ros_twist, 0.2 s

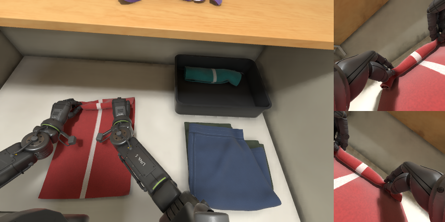R 494 -14 29, 62 21 -76, 75 12 65, 0, tips 13 33 104, 19 45 106, 4 42 106, -11 39 102, -23 40 92. L 474 142 29, 64 -12 -76, -76 1 -65, 0, tips 17 -39 102, 19 -52 107, 2 -47 107, -10 -39 102, -23 -40 92. Base. Camera 135 -183 590, 52 -5 -85, 1 -100 7

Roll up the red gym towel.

right_twist: {linear: {x: -0.039, y: -0.003, z: 0.004}, angular: {x: -0.13, y: 0.67, z: 0.08}}
right_gripper: {position: 0.000}
right_thumb: {thumb_x: -0.029, thumb_y: -0.162, thumb_z: 0.114}
right_index: {index_x: 0.012, index_y: 0.133, index_z: 0.059}
right_middle: {middle_x: -0.004, middle_y: 0.112, middle_z: 0.037}
right_ring: {ring_x: -0.005, ring_y: 0.074, ring_z: 0.006}
right_little: {little_x: -0.011, little_y: 0.068, little_z: 0.005}
left_twist: {linear: {x: -0.037, y: -0.004, z: 0.003}, angular: {x: 0.07, y: 0.64, z: -0.08}}
left_gripper: {position: 0.000}
left_thumb: {thumb_x: -0.026, thumb_y: 0.160, thumb_z: 0.108}
left_index: {index_x: 0.008, index_y: -0.122, index_z: 0.056}
left_middle: {middle_x: -0.007, middle_y: -0.100, middle_z: 0.030}
left_ring: {ring_x: -0.005, ring_y: -0.081, ring_z: 0.010}
left_little: {little_x: -0.016, little_y: -0.072, little_z: 0.005}
cmd_vel: {linear: {x: 0.000, y: 0.000}, angular: {z: 0.00}}
